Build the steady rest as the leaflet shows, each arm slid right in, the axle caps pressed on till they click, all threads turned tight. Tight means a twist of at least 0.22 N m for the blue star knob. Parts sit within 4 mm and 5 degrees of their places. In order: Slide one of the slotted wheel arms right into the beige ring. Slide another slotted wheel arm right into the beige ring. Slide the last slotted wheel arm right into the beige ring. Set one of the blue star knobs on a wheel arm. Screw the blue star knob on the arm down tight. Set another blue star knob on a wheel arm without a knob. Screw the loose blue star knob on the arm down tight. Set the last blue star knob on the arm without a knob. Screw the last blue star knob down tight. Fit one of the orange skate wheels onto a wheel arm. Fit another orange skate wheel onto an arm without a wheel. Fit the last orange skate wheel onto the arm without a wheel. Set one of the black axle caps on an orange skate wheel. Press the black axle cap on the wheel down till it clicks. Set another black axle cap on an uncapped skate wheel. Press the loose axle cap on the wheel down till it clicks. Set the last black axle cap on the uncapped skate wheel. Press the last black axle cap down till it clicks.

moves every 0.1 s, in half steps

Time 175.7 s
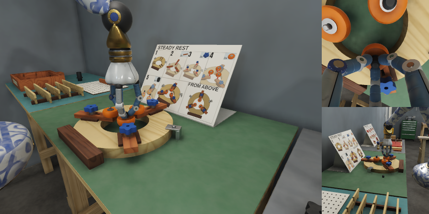C521 R475549367501600499582499443011t500486646i512507646m488507646e408439361

Ri490494495
hold
Rm510495495
hold
R500498500
R500494500
R500492500
R500492500
hold
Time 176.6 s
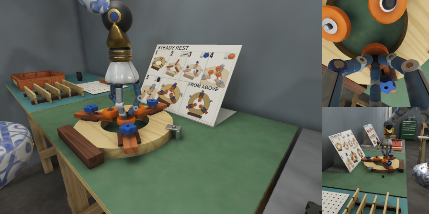C521 R475549367501600499582499443012t500486646i512507646m488507646e408439361

hold
Rt500506498i492496496m508496496
Rt500502499i497499499m503499499
Rt500499500i501500500m499500500
Ri501500500m499501500
Rt500498499i502501499m499501499
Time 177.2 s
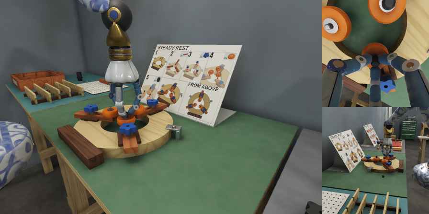C521 R475548368501600499582499443015t500484646i513507647m486508647e407439361

Rt500498499i502501499m498501499
Rt500494500i506503500m495503500
Rt500494501i506504501m494503501
hold
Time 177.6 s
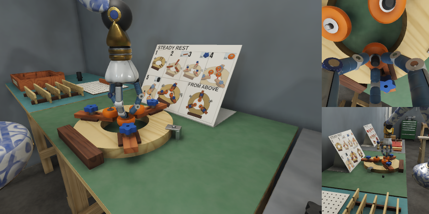C521 R475548368501600499582499443026t500479646i518510647m482510646e407439361

hold
Rt500499500i501501500m499501500
Rt500499500
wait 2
R493482505502498500500
R482466513502492500500
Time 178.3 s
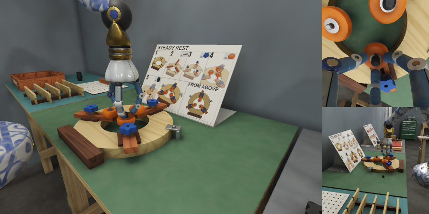C521 R475547368501600500583499444030t500477647i520512647m480511647e407438360

R456468529506480499500
R434482546508468499500
R423490555510458499500
R419496558512452498500t500499500i501500500m499500500
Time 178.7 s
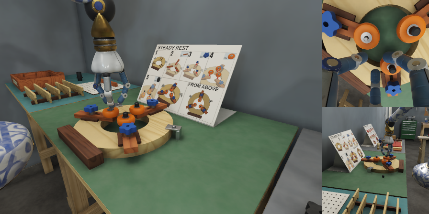C521 R465542375502600504591500459030t500477647i520512647m480511647e398432352

R418500560514448498500
R419500558514446496500
R421500558513446494500
R421504558515448494500
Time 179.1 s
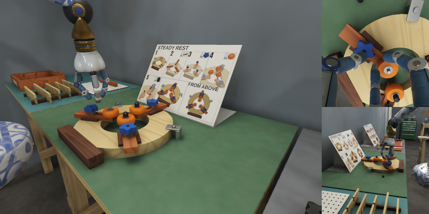C521 R445542390501599515600499501031t500476647i520512647m480511647e392429345

R424514559515448492500
R430526562515450492500
R442542563513454492500
R458554557513460492500
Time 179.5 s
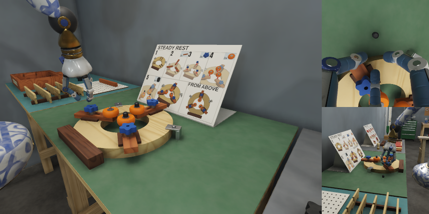C521 R432547402500597524594492533031t500476647i521512647m480511647e390429347

R476552542511470492500
R490542526507480495500
R498524512506490497500
R501508506
